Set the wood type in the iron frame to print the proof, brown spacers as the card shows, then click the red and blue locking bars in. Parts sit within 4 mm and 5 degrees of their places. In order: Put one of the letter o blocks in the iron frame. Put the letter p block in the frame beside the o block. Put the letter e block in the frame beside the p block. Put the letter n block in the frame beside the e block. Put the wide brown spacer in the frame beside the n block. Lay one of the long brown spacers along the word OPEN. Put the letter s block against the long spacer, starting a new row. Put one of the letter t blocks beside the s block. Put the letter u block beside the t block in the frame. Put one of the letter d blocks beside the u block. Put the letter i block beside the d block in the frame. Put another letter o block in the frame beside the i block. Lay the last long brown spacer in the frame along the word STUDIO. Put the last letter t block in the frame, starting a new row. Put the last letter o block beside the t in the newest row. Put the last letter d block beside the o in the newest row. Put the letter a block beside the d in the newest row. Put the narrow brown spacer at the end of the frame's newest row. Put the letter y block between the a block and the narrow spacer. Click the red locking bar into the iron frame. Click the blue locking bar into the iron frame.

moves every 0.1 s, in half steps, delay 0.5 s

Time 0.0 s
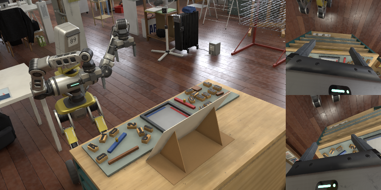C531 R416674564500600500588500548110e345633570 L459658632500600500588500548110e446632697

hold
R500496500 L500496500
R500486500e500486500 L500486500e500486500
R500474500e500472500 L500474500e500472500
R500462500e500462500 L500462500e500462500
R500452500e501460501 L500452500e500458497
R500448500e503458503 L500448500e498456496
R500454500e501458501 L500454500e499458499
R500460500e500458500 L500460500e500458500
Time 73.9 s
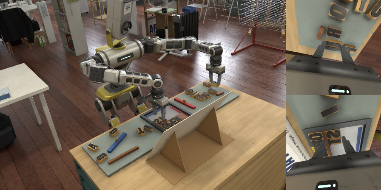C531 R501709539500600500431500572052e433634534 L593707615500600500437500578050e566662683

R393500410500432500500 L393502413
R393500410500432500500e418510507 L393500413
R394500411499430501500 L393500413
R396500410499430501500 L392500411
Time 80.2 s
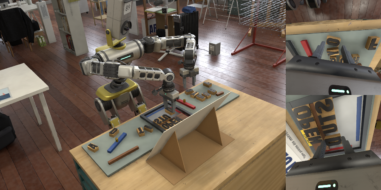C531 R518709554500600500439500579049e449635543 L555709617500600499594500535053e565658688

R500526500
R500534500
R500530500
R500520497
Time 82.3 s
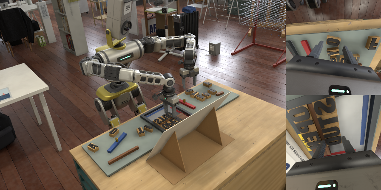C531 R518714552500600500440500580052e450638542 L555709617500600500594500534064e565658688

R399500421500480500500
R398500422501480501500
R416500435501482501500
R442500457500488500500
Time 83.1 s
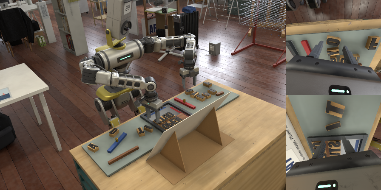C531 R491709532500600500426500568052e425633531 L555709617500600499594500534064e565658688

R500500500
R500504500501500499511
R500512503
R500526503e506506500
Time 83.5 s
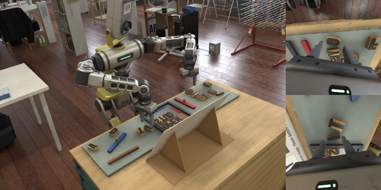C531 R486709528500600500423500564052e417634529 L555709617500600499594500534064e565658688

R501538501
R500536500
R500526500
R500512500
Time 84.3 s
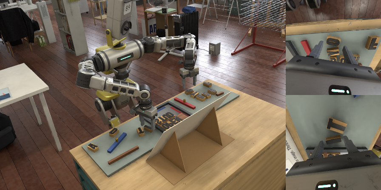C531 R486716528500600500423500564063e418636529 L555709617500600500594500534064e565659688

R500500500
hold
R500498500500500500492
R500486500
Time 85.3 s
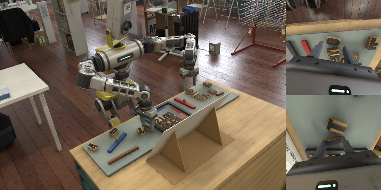C531 R486716528500600500423500564049e418637529 L555709617500600500594500534064e565659688

R539500532500414500500
R543500533500408500500
R543500533500406500500e539506511
R540500533499406499500e540504512
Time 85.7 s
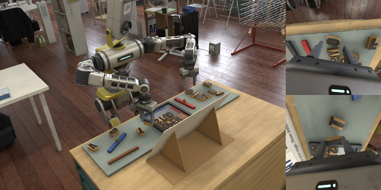C531 R487707529500600500417500556049e417633529 L555709617500600499594500534064e565658688

R542500534500406497500
R542500534501406499500
R542500534500406500500
R540500533499408499500
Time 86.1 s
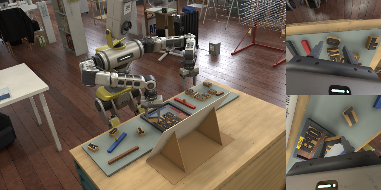C531 R495707535500600500400500499049e425635531 L555709617500600500594500534064e565658688

R543500533499408499500
R542500534500406500500
R542500534500406500500
R540500533501406499500
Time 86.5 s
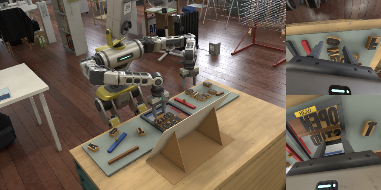C531 R504707543500600501424501435049e434637533 L555709617500600500594500534064e565658688

R539502532501408499500
R533506526499422499500
R527510521499442499500
R516510512500466500500
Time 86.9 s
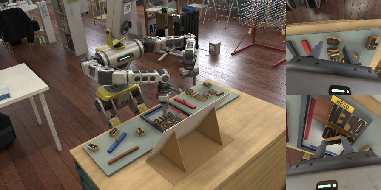C531 R513707550500600500483500401049e443640537 L555709617500600500594500534064e565658688

R507504504500486500500
R501500501500496500500
hold
hold
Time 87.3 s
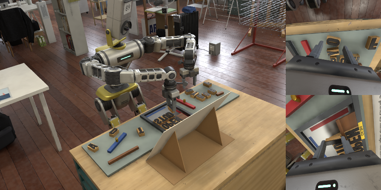C531 R521707556500600500547500412049e451643542 L555709617500600500594500534064e565658688

hold
R499508499 L500500500501498499500
R499516499 L499500501503496500500
R499526499
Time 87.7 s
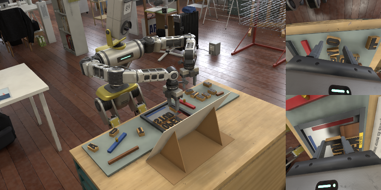C531 R523709558500600500560500420049e453644544 L555709617500600499594500534064e565658688

R499532499 L500502500
R499528501 L500508500
R500520500 L500518500
R498510493 L500532500
R498504487 L500538500
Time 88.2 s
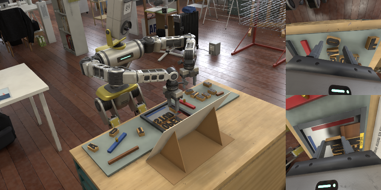C531 R523710558500600500560500420049e453645544 L554709617500600500594500535064e565658688

R498500487 L500530500
R498500493 L500518500
L500508500
R500502500
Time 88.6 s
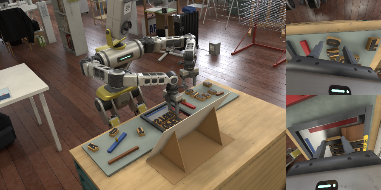C531 R523716558500600500560500420049e453648544 L554711617500600501593500536064e565659688

hold
hold
R500500500500500500510 L500500500500500500480
R500500500500500500503
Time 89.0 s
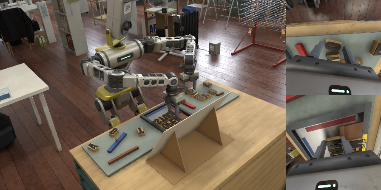C531 R522716556500600500560500420049e453648543 L554717617500600501593500536064e565661688

R500500500
hold
R500494500
R500482500 L500500500500500500492
R500470500 L500492500
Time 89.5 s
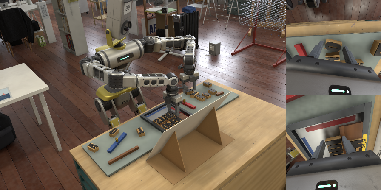C531 R522716556500600500560500420059e453648543 L554717617500600501593500536062e565661688

R499464499 L500480500
R488470487 L500464497500502500500
R470484468e470482479 L497450495500504500500
R446496441 L486454474500516500500
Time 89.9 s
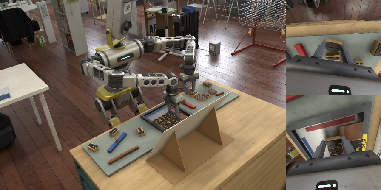C531 R522716556500600500560500420052e453648543 L554718617500600501593500536050e565661688

R424500416 L473474443500536500500
R411502402500502500500 L460492413500558500500
R408502396 L448500390500574500500e507512372
R408500396 L441500377500580500500e496506360
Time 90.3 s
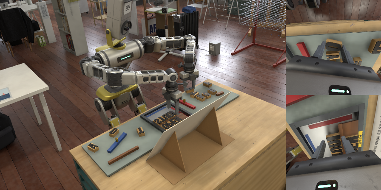C531 R521709555500600500560500420052e451645542 L554713617500600501594500535050e565660688

R405500396501502501500 L439500373500582500500
R405500396 L439502376497582500500
R406500398499502501500 L442504379497582500500
R406500398499502501500 L450508397497570500500
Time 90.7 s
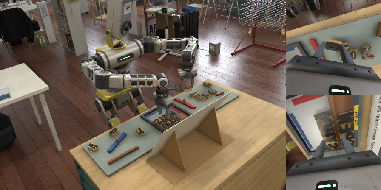C531 R507709539501600500560500420052e435643533 L549707606500600501599500510050e567661675

R408500396e440502498 L463510421497552500500
R411500399500502500500e452502500 L480510453497530500500
R415500406e462504501 L493506481500512500500
R431500425
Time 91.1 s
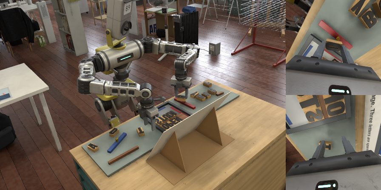C531 R486709516501600501559500419052e415644527 L536707579500600501588501452050e564663645

R453500450
R477500474499502501500
R492500491
hold
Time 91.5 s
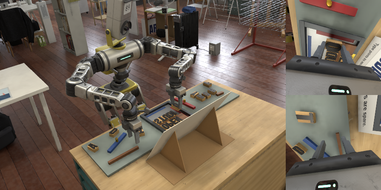C531 R466709494500600500558500418052e402645526 L528709562500600501562500421050e556662628

hold
R501500501500500500473 L500506500497500500500
L497514500497502500500
L497526500
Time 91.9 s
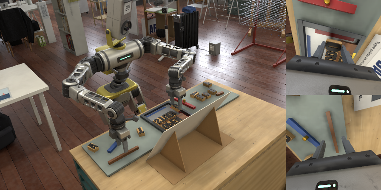C531 R455709483500600500557500418052e398646526 L528709561500600501561501421050e555662627

R501502501 L500532500
R501510501 L500528500
R499520501 L499518499
R499534501 L498508493
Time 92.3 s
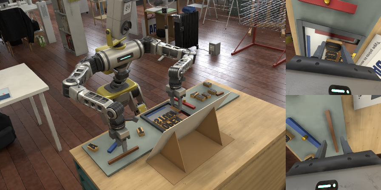C531 R455709483500600500557500418029e399646526 L528710561500600500561500421050e555663628

R500544500 L498502487
R500542500 L499500489
R500528497 L500500494
R500514500
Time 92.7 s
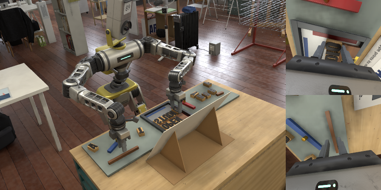C531 R455711483500600500557500418025e399646526 L527716562500600500560500420050e555666628

hold
R500500500
hold
hold
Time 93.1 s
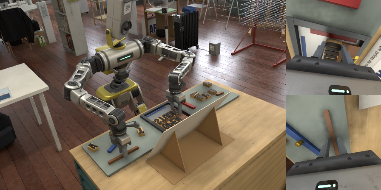C531 R455719483500600500557500418025e399649526 L527717560500600500560500420050e554666627

hold
R500500500500500500482 L500502500500500500510
L500502500500500500503
hold
L500500500
R500492500 L500492500
R500480500500500500495 L500482500
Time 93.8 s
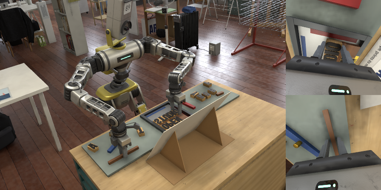C531 R455720483500600500557500418025e400650526 L527717560500600500560500420050e554666626

R501464501 L500470500
R503450505 L501464501
R516454525 L513470512
R534472552500498500500 L534484528500502500500
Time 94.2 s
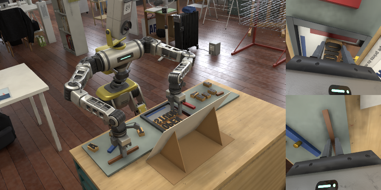C531 R455720483500600500557500418011e400650526 L527717560500600500560500420053e554666626

R554490578 L562496550e536492559
R568498601500498500500e521486500 L586500572500502500500e543494584
R576500613e534484501 L602500583500504500500e543494602
R579500619500498500500 L607502587e536492607
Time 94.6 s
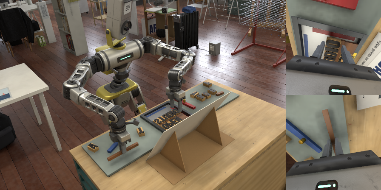C531 R456713483500600500557500418011e399647526 L527711560500600500560500420053e554664626

R577502617 L608502589501504501500
R577500615501498499500 L607500587501506501500
R577500615 L602500583
R579500616501498499500 L593500575500502500500
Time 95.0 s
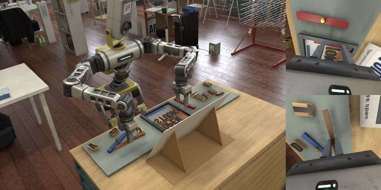C531 R466709499500600500558500418011e400644526 L539709569500600499559499420053e561662638

R577502615 L571502558501502499500
R576502613501498501500 L542500534501502499500
R565506598e584496532 L518500513
R548510575
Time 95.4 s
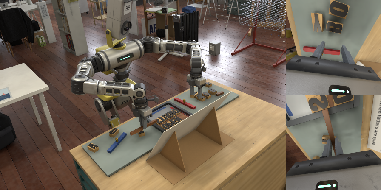C531 R483709524500600499559499419011e412642527 L563709588499600500556500417053e567661660

R531510546 L500500500
R515506519
hold
hold
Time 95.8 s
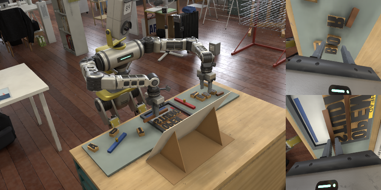C531 R498709545500600499560500420011e431642531 L577709600499600500555500416053e568660672

hold
R499506499499498499500 L500500500500500500511
R499514499
R497526500
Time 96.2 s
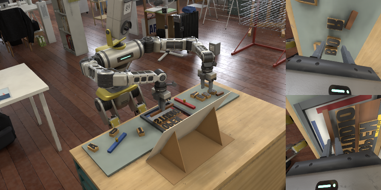C531 R507711560499600500560500420011e441642536 L579709601500600500555500416053e568659672

R500532500
R500528500
R499518499
R496510496
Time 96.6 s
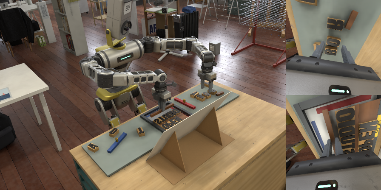C531 R507712559500600500561500420011e441643536 L578709601500600500555500416064e568659672

R494502495
R496500496
R499502499
hold
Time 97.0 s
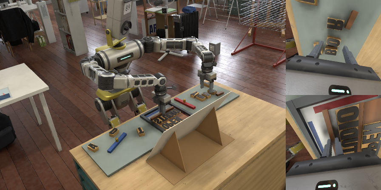C531 R507718559500600499561499421011e441646535 L578709601500600500555500416064e568659672

hold
R500502500500500500510
R500502500500500500504
hold
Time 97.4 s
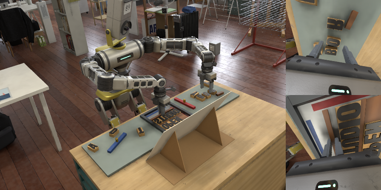C531 R506719559500600499561499421011e440646535 L578709601500600500555500416064e568659672

hold
R500492500
R500478500
R500464500
R500454500
R492458491501502501500
